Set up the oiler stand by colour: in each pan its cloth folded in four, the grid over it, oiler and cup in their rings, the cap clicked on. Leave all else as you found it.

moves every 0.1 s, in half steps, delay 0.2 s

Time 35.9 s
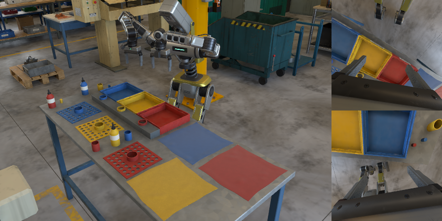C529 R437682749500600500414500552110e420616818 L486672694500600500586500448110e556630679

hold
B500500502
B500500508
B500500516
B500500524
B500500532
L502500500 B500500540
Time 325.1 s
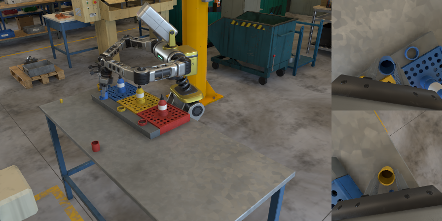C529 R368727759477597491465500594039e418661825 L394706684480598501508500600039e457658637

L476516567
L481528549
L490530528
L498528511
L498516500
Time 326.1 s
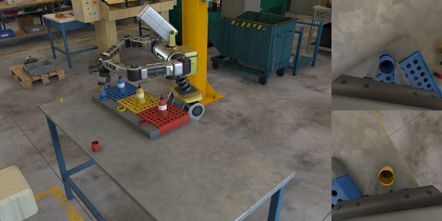C529 R368727759477597491465500594039e418661825 L387713703479598502508500600039e450661652

L500508500
L500510500
L500514500
L500518500
L500522500
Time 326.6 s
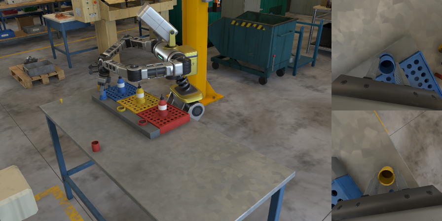C529 R369727759477597491465500594039e418661825 L387714703479598502508500600039e450661652

L500526500
L502526500
L502526500
hold
hold
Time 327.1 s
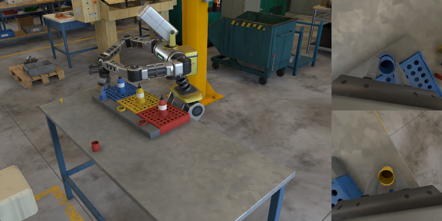C529 R369727759476597491465500594039e418661825 L386715702478598503508499600039e450662651

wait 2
L506516501
L506512501
L506508501498502500500
L506502501499502504500
L504498501499500508500
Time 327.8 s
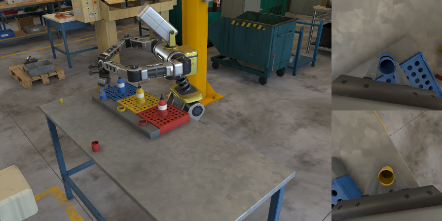C529 R369727759477597491465500594039e418661825 L386715702478598502508500600039e450662651

L504496501499500508500
L502494502501500508500
L500494502501500506500
hold
L498500498
